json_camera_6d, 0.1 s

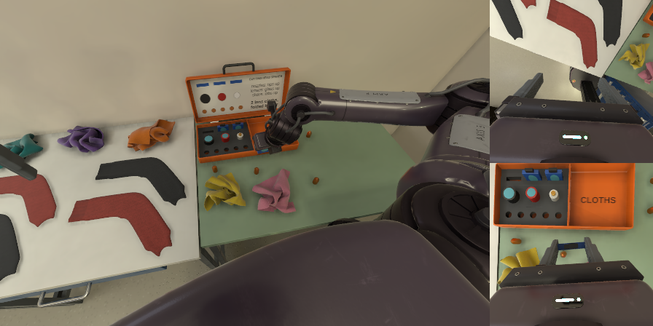R 70 -63 674, -14 11 98, 96 -23 17, 49. L -415 37 296, 0 58 81, 89 -37 26, 110. Base. Head -26 54. Camera 640, 0 -58 -81
{"right": {"position": [0.070, -0.063, 0.674], "rotation": [-0.247, -0.966, 0.076, 0.958, -0.232, 0.168], "gripper": 0.049}, "left": {"position": [-0.415, 0.037, 0.296], "rotation": [-0.452, -0.725, 0.520, 0.892, -0.369, 0.260], "gripper": 0.110}, "base": [0.000, 0.000, 0.000], "head": [-0.449, 0.949]}

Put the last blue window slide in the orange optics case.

{"right": {"position": [0.031, -0.086, 0.690], "rotation": [-0.233, -0.969, 0.079, 0.963, -0.218, 0.158], "gripper": 0.046}, "left": {"position": [-0.416, 0.037, 0.296], "rotation": [-0.452, -0.725, 0.520, 0.892, -0.371, 0.259], "gripper": 0.110}, "base": [0.000, 0.000, 0.000], "head": [-0.449, 0.949]}
